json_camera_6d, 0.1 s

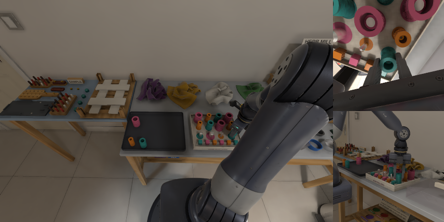R 346 110 702, -1 64 77, 75 -51 43, 31. Base. Head 0 50. Camera 1472, 0 -64 -77
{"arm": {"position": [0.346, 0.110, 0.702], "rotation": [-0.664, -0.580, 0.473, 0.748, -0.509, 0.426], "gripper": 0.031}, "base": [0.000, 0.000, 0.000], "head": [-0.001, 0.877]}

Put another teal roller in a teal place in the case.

{"arm": {"position": [0.346, 0.110, 0.702], "rotation": [-0.664, -0.577, 0.476, 0.748, -0.506, 0.429], "gripper": 0.046}, "base": [0.000, 0.000, 0.000], "head": [0.000, 0.877]}
